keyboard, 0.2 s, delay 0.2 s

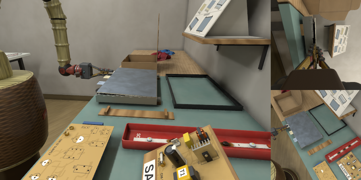R -148 260 930, 99 3 -13, 3 -100 1, 0. Base. Camera 300, 0 37 93, 100 0 0

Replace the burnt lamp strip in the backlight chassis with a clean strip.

> f5 l1 x1
